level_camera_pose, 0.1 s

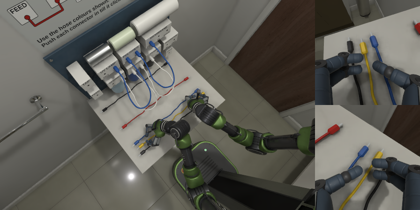R 257 950 341, 30 69 66, 96 -22 -20, 15, tips 0 -17 130, 12 16 130, -12 16 130. L -39 951 87, -59 70 -42, -37 22 90, 16, tips 0 17 130, 12 -16 131, -12 -16 130. Base. Camera 991, 2 96 29, 100 -2 0
R564737335530569566596478480015t500500500i500500500m500500500 L490738272441570458463522590016t500500500i500500500m500500500 B500500500

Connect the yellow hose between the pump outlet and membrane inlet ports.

R567738337529569566596478482015m500500501 L488739270441570459464523590016
